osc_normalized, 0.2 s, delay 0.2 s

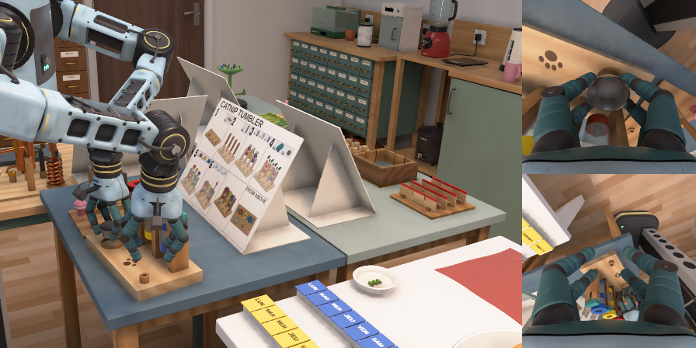R 332 -341 171, -10 19 -98, -100 -1 10, 36, tips 18 -26 131, 19 26 131, -19 26 131, -19 -26 131. L 232 -49 65, 0 0 -100, -73 68 0, 32, tips 19 23 131, 19 -24 131, -19 -24 131, -19 23 130. Base. Camera 361 -1252 661, 16 92 -36, 99 -16 4

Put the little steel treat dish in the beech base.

[0.000, 0.000, 0.000, 0.000, 0.000, 0.000, 0.35, 0.000, 0.000, 0.000, 0.000, 0.000, 0.000, 0.000, 0.000, 0.000, 0.000, 0.000, 0.000, 0.001, 0.008, -0.011, 0.000, 0.000, 0.000, 0.45, 0.000, 0.000, 0.000, 0.000, 0.000, 0.000, 0.000, 0.000, 0.000, 0.000, 0.000, 0.000, 0.000, 0.000, 0.000]
